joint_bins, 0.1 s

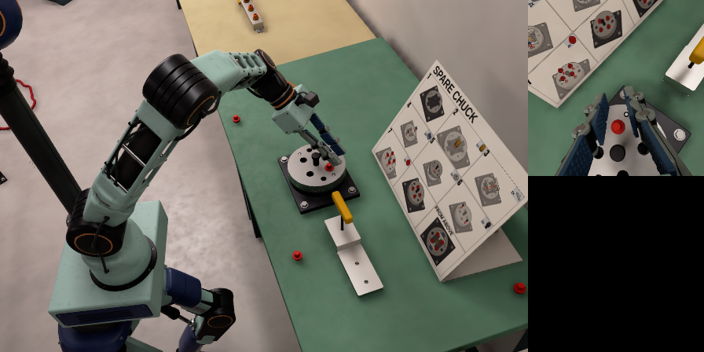R joints 2 37 56 109 100 -68 119, 533 222 131, 56 -27 -78, -44 -90 0, 25. Torso joints 330. Base. Camera 416 -611 1015, -5 66 -75, 99 -6 -12

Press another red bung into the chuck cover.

143 123 131 135 119 140 118 55 127 128 128 128
